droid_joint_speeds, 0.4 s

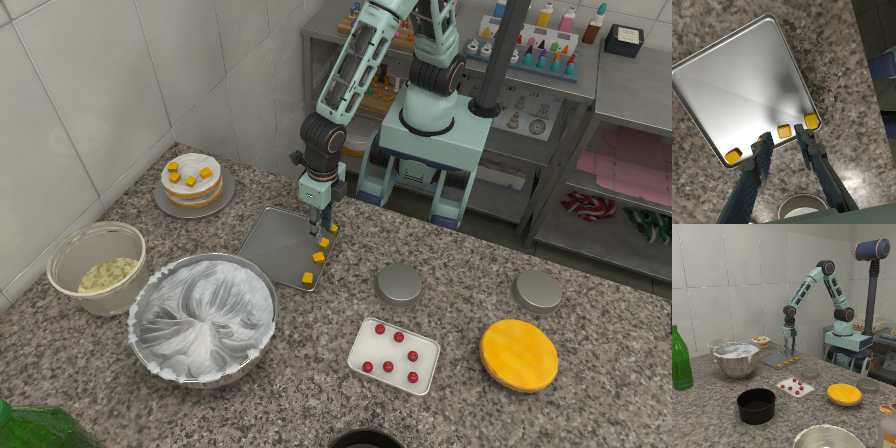R joints 13 25 -6 116 3 39 78, 437 -132 936, -1 0 -100, -99 14 1, 37. Torso joints 382. Base. Camera 1096 137 1784, -61 -22 -76, -37 93 3

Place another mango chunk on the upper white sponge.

[-0.03, 0.02, -0.03, 0.02, 0.04, -0.04, 0.13, 0.73, 0.000, 0.000, 0.000, 0.000]
